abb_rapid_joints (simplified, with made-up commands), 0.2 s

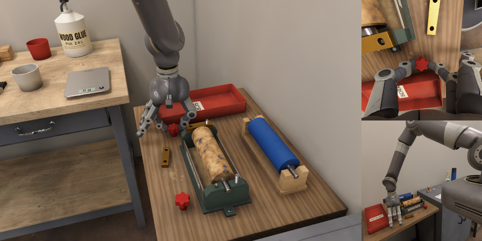R joints -11 56 16 102 -38 30 -121, 544 214 40, 0 0 -100, -95 33 0, 27, tips 0 -26 175, 30 103 173, 0 24 178, -30 101 174. Torso joints 943. Base. Camera 389 -478 564, 21 79 -58, 95 -30 -7
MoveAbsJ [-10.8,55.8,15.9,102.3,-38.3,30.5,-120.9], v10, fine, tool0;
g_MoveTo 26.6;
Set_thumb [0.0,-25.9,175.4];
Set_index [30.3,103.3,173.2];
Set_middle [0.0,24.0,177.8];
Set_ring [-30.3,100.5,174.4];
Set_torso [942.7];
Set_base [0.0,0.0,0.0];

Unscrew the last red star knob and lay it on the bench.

g_MoveTo 27.3;
Set_thumb [0.0,-27.5,175.4];
Set_index [30.3,105.4,172.1];
Set_middle [0.0,25.5,177.8];
Set_ring [-30.3,100.2,174.5];
